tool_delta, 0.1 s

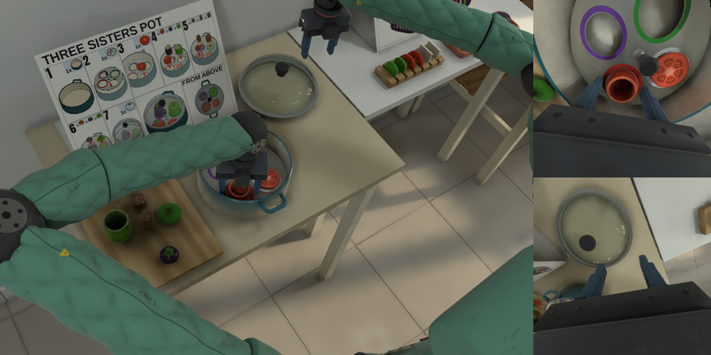R 226 956 1020, 0 100 0, 95 0 30, 58. L 47 1069 672, 0 100 0, 100 0 2, 66. Base. Camera 1917, 9 83 55, 99 -10 0

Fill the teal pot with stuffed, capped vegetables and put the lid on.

R500500500500500500500 L500493462500500499500 B500500500
